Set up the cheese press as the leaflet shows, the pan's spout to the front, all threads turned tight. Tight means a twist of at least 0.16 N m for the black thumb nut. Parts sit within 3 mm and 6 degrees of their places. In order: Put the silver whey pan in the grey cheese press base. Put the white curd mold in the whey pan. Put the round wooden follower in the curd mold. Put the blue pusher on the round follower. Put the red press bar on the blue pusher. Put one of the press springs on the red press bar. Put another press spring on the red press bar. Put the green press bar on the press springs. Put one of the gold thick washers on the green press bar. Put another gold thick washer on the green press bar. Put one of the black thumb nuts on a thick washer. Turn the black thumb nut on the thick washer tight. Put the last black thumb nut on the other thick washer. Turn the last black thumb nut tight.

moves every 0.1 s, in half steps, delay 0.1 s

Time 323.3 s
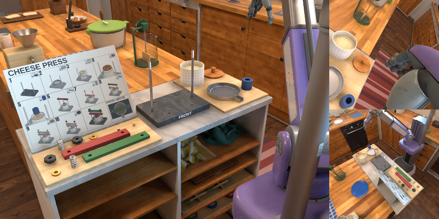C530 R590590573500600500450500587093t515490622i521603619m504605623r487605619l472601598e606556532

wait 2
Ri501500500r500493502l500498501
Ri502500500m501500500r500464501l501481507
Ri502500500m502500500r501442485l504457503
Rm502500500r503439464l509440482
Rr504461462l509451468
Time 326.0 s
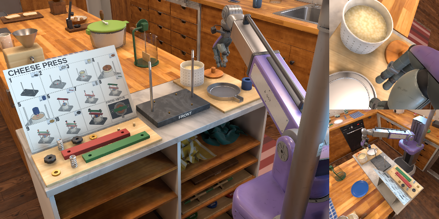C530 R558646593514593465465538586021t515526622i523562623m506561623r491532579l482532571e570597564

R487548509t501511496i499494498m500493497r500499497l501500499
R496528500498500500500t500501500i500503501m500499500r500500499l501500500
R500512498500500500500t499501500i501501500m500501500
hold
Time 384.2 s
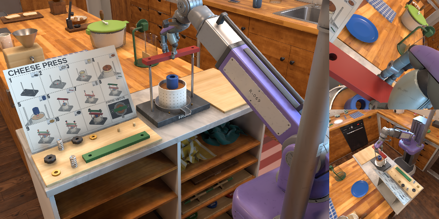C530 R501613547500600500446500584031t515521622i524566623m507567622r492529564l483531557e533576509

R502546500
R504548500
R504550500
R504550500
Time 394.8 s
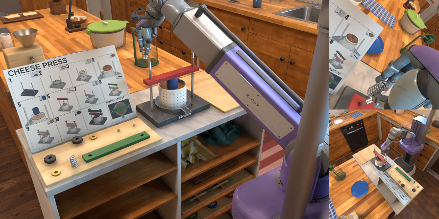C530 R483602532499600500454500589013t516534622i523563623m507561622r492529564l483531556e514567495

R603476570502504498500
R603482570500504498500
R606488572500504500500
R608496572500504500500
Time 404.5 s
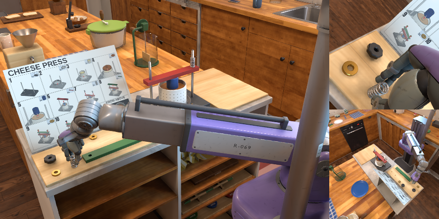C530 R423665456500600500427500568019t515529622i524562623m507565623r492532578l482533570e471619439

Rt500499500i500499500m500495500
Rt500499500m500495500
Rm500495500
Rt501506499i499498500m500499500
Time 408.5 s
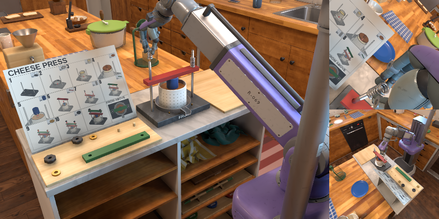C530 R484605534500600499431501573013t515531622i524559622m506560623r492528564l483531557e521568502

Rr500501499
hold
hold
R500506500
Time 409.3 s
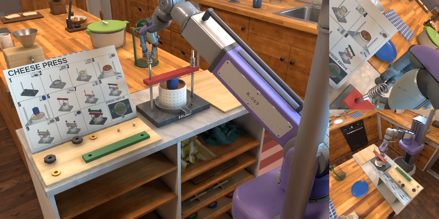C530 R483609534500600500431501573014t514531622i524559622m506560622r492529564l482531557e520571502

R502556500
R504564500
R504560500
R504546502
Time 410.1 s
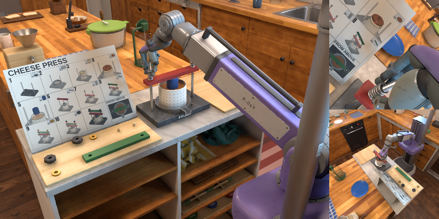C530 R483625534500600500431501573014t514531622i524559622m506560622r492529564l482531557e521586501

hold
Rt500504499i500498500m500499500
Rt501500500i500501500m500500499r500499500
Rt500499500m500501500r500499500
Rr500500499
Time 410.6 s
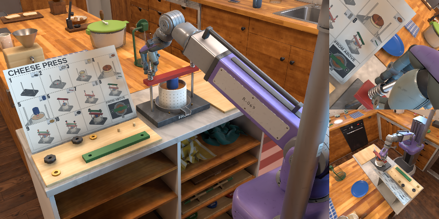C530 R483625534500600500431501573016t515530622i524560622m506561622r492529565l482531557e521586501

Rt500499500i500501500m500501500r500501500
Rt500499500i500502500m500502500
Rt500495499i500505500m500505500l500500501
Ri500507500m500506500r499501504l500499505
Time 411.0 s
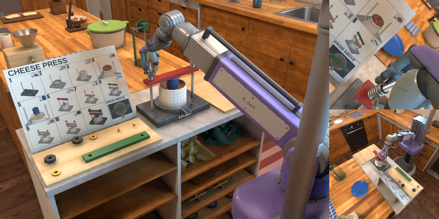C530 R483625534500600500431501573019t514529622i524562623m506562622r492529565l483531557e521586501

Rt500498500i500506500m500505501r499501506l500501508
Rr499501506l500501506
R502486500m500502500r500502505
R502466500t501501500i500501500m500501500r500501503l500501502
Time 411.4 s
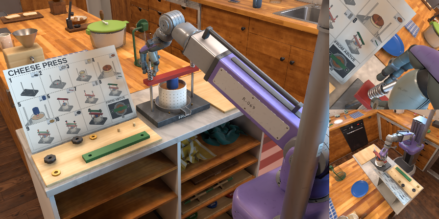C530 R483625534500600500431501573028t514525622i524568623m507568623r491530572l482531564e521586501

R502442500r500501503l500501502
R502424502r500500504l500501506
R499424494t500496500i500504500m500504500
R494440482t500493500i500507500m500507500
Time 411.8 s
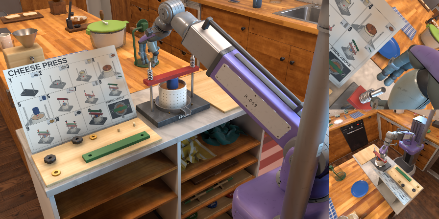C530 R483614534500600500432500573028t515526622i524569623m507569623r492532576l482532568e520578502

R484474461t500490500i500510500m500510500
R472508442t500492500
R465538427500502500500
R462560423
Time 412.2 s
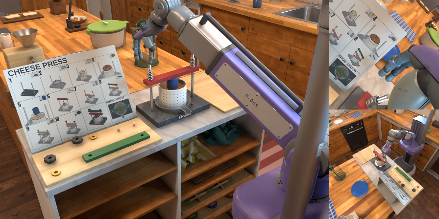C530 R478611526501600500432500573048t515516622i524579623m507579623r492531578l482532570e517573496

R462572423500504500500
R462574423
R462574423500504502500
R462574423498504502500
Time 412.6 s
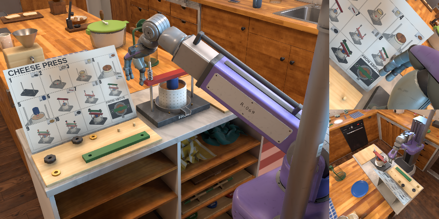C530 R470625511501600500433500574050t515515622i524580623m507580623r492531578l482532570e511584483

R462574421498506500500
R462572423500506500500
R462572423500506500500
R462574423500508502500
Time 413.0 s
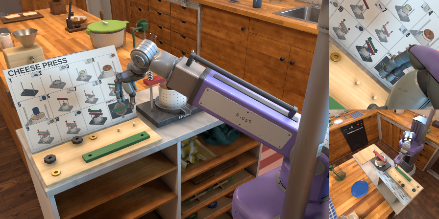C530 R462640496501600500436500577050t515515622i524580623m507580623r492531578l482532570e505597470

R465576429500510502500
R470576439500512502500
R480568458498510500500
R490554477498508500500
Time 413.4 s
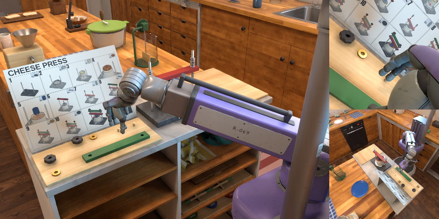C530 R455654483500600501442499581050t515515622i524580623m507580623r492531578l482532570e499609457

R497534492
R502516498500502500500
hold
hold
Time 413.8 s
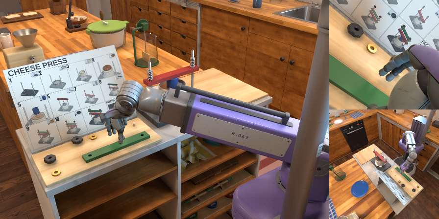C530 R455661481500600500444500583050t515515622i524580623m507580623r492531578l482532570e497616454

hold
R500512500
R500528500
R502536500
R502532502
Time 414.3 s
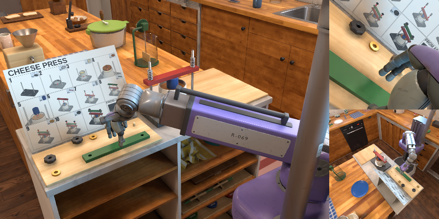C530 R454664480501600500444500583050t515515622i524580623m507580623r492531578l482532570e497618454

R502524502
R502518502
hold
R502504500
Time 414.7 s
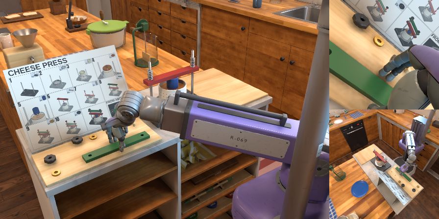C530 R455669481500600500444500583050t515515622i524580623m507580623r492531578l482532570e497623454

hold
Rt500504500i500496500m500496500
Rt500505500i500494500m500495500
Rm500495500
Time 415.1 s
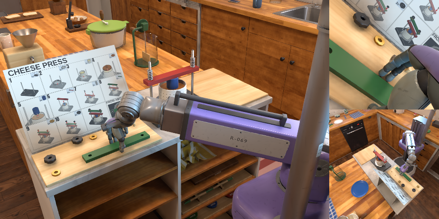C530 R455670481500600500444500583047t515516622i524578623m507578623r492531578l482532570e497623454

Ri500496500m500495500
Ri500496500m500495500
Ri500496500m500495500
Rt500504500i500496500m500495500
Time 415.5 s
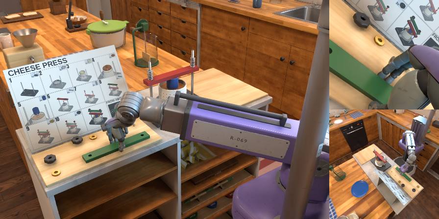C530 R454670481500600500444500583038t515519622i524572623m507572623r492531578l482532570e497623454

Rt500505500i500496500m500495500
Rt500505500i500496500m500495500
Rt500504499i500499500m500498499
Rt501512497i499496499m499494498r500499497l501500498
Rt502520494i499492498m499490496r500499496l502499496
Rt502522494i499490498m499489496r500499496
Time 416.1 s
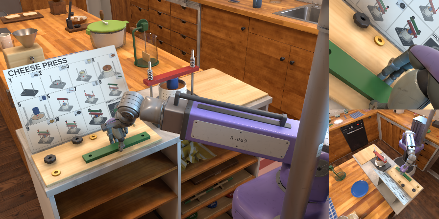C530 R454669481500600500444500583032t515522622i524569623m506569623r492531577l482532569e497623454

Rt502522494i499489498m500488496r500499496l502499496
Rr500499496l501499496
Rr500499496l501499496
Rr500499496l501499496
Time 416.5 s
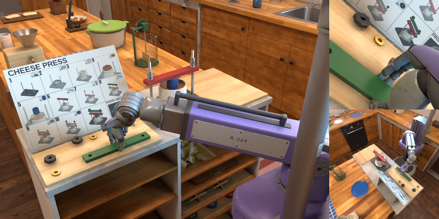C530 R455670481500600500444500583031t515523622i524568623m507568623r492530572l483530563e497623454

R502494500r500499496l501500497
R502474500
R502450502r500499496l500501498
R507418505
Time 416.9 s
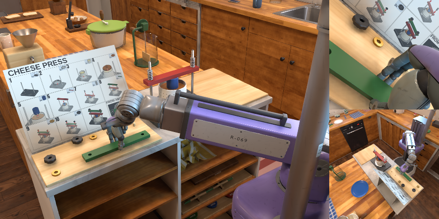C530 R454667480500600500444500583031t515522622i524568623m507568623r492529569l484530560e497622454

R511398513r500500496l500501498
R518388524
R528390535
R537396549r499500497
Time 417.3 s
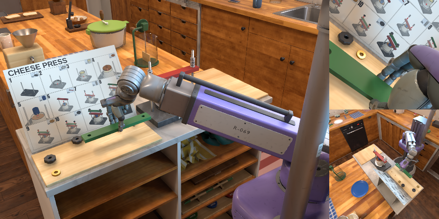C530 R457648484500600500444500583031t515522622i524568623m507568623r492529565l483531557e498608456

R544402558
R549408566
R553414569
R556422575
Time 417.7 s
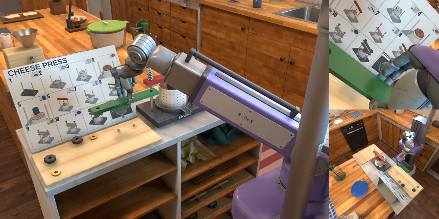C530 R465629495500600500444500583031t515522622i524568623m507568623r492528564l483531556e504592465

R558428579
R560434583
R562436584
R565442586
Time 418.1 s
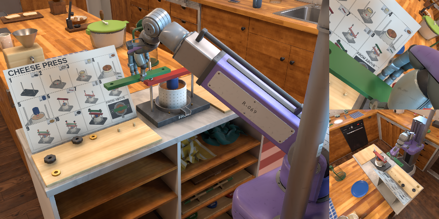C530 R476616510500600500444500583031t515522622i524568623m507568623r492528564l483531556e512580477

R565448588
R569454592
R569462592
R569472594
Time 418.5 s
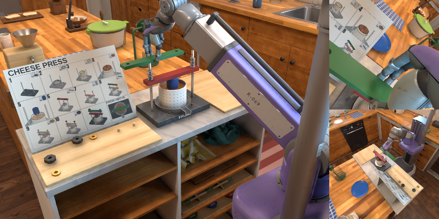C530 R489606527500600500444500583031t515522622i524568623m507568623r492528564l483531556e522571492

R569482592
R562502584
R553520567
R532534541
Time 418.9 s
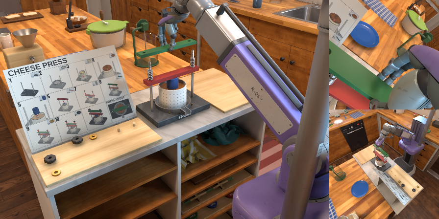C530 R501604544500600500444500583031t515523622i524568623m507568623r492528564l483531556e532568506

R516534519
R504524504
hold
hold
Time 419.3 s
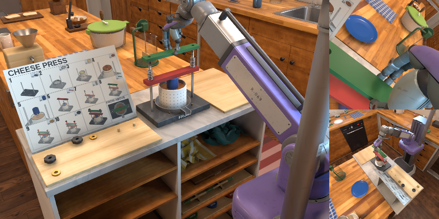C530 R504610548500600500444500583031t515523622i524568623m507568623r492528564l483531556e535573511

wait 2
R504500500
R502502500
R502506500
R502508500
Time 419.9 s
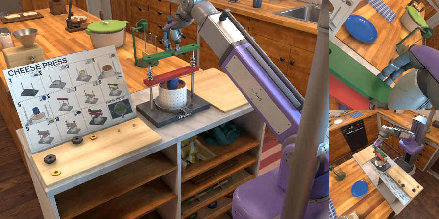C530 R504611548500600500444500583031t515523622i524568623m507568623r492528564l483531556e535574510

R502508500
R502508500
R502508500
hold
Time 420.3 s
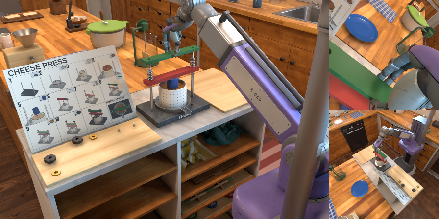C530 R504612548500600500444500583031t515523622i524568623m507568623r492528564l483531556e535575510

hold
hold
R504516500
R504534500
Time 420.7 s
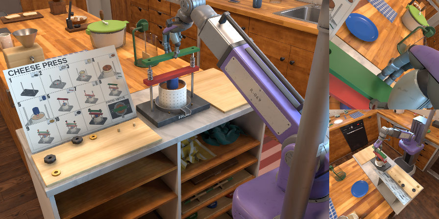C530 R504613548500600500444500583031t515523622i524568623m507568623r492528564l483531556e535576510

R502536500
R502526500500498500500
hold
hold
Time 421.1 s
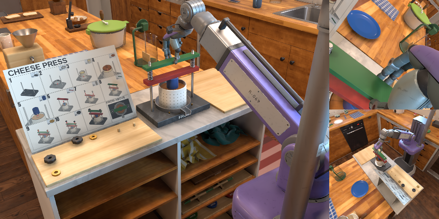C530 R504619548501600500444500583031t515523622i524568623m507568623r492528564l483531556e536582510

hold
R502500500t501511497i499495499m499494498r500500499
Rt501500500i500499500m500499500r500500501l500500501
Rt500499500i500501500m500501500r499500500l499500500
Rr500500499l501500500
Rt500500499i500501500m500501500r500500499l501500500
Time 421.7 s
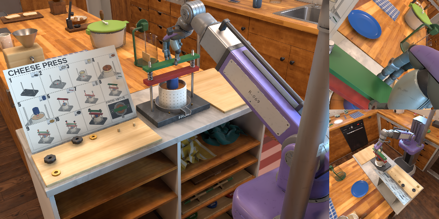C530 R504620548501600500444500583034t515520622i524569623m507569623r491528565l482531557e536582510

Rt500499500i500501500m500501500l501500500
Rt500496500i500505500m500506500r500500501l500500501
Rt500494500i500508500m500508500r500501505l500499505
Rt500496500r500501505l500500510
Rt500499500l500500506
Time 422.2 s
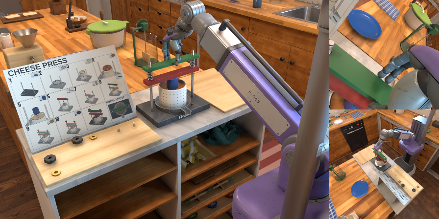C530 R504620548501600500444500583045t515516622i524576623m507576623r492529568l482530559e536582510

R504486500t500502500r499502507l500500506
R502464500r499502507l500502507
R502450500t500501500
R502448500
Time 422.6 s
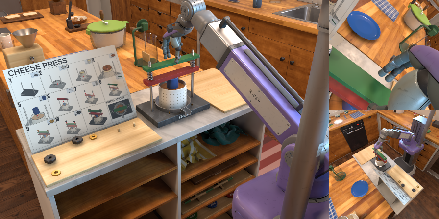C530 R504616548500600500444500583046t515517622i524578623m507578623r491531576l482531568e536580510

R502460500r500500501
hold
hold
hold
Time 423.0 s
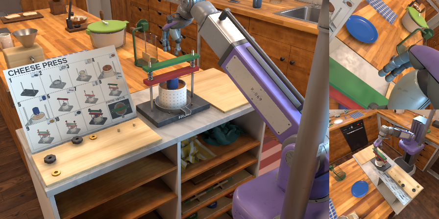C530 R504610548501600500444500583046t515517622i524578623m507578623r491531578l482532570e535573511

hold
R504498500t500497501i499504500m499497499
Rt500489501i497512499m498485494
Rt500480501i495520497m498470481
Rt500478500i495521496m500468472
Rt500483499i494514496m503476476
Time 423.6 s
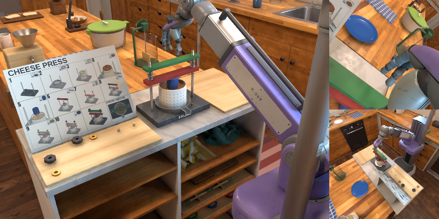C530 R504610548501600500444500583054t515507623i521589622m503562617r491531578l482532570e535573511

hold
Rt500497499i498502499m500494492
Rm500497493
R500498498t500502500i500499501
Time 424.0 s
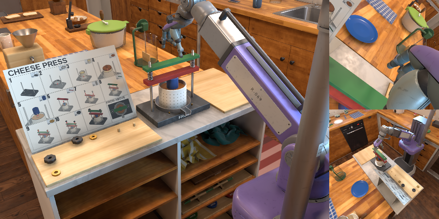C530 R504610548501600500444500583066t515490622i515603619m506538592r491531578l482532570e535573511

R489494491t500505500i500495502
R472490479500498500500t500508500i500492502
R448496461500494500500t500510500i500491503
R426506447500490500500t500510499i499491501
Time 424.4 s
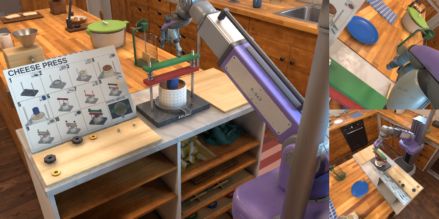C530 R501609547501600500443500582058t515495622i516599620m506537587r491531578l482532570e533573509

R414520438500490502500t500511493i499492496
R411530434500488502500t500511487i500491491
R411538432498488502500t500509487i501491486
R413542434498486500500t501509490i502490487
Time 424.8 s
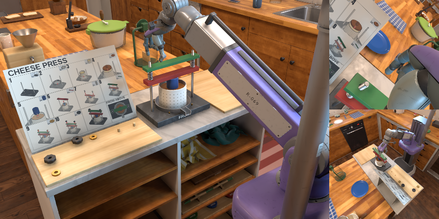C530 R485613535501600501438500578038t515509616i515587618m506537587r491531578l482532570e521575501

R413548436498486500500i502490492
R415552436500486502500t501505498i501496497
R418556438500486502500t500505498i500497499
R422560439500486502500t500502499i500498499
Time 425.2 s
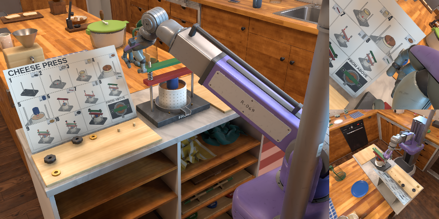C530 R468622523501600500431500573023t516518606i517576605m506537587r491531578l482532570e508583493

R424562441498486502500t500505499i500493498m500499497r500499497l501500499
R422568441498486502500t500501499i500499500m500499500r500500499l500500501
R424570443498484502500t500504499i500497500m500500499l501500500
R426574447500484502500t500499500i499502501m500501501r500500501l500501502
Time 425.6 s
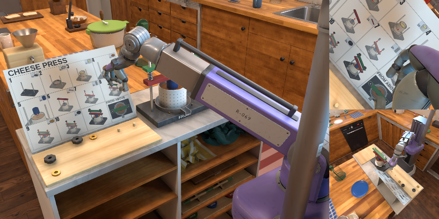C530 R452634511501600500425500566016t516523605i517572604m506536585r491531577l482532569e496593485

R431578450500484502500i500501501
R435582454500484502500
R444586459498486502500m500500501
R455584468498488502500
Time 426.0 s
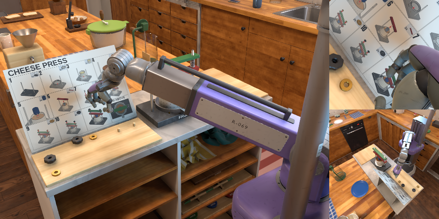C530 R438650501500600500418500557018t516522605i517573605m506537586r491531579l482533571e485606479

R472572481500490500500
R487554491
R498530498
R502510500
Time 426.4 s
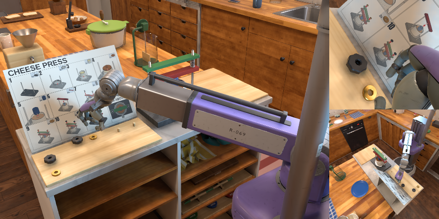C530 R431664497501600500414500552018t516522605i517573606m506536587r491531579l482533571e480618477

hold
hold
hold
R502516500
R502534500
